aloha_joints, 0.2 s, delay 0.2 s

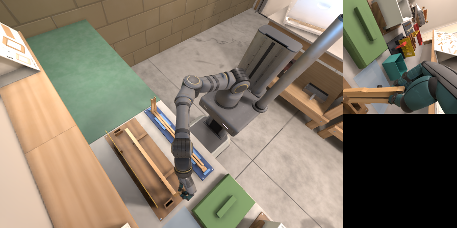R joints 29 84 97 74 -74 56 -53, 606 210 192, 40 0 -92, 2 100 0, 3, tips 13 30 104, 20 45 106, 5 46 105. Torso joints 577. Base. Camera 700 190 892, -36 -35 -87, -77 63 6
[0.503, 1.461, 1.687, 1.299, -1.287, 0.984, -0.929, 0.03, 0.013, 0.030, 0.104, 0.020, 0.045, 0.106, 0.005, 0.046, 0.105, 0.577, 0.000, 0.000, 0.000]

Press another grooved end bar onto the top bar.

[0.818, 1.354, 1.679, 1.908, -1.407, 0.851, -0.505, 0.00, 0.021, 0.073, 0.073, 0.014, 0.020, 0.090, 0.003, 0.025, 0.090, 0.576, 0.000, 0.000, 0.000]
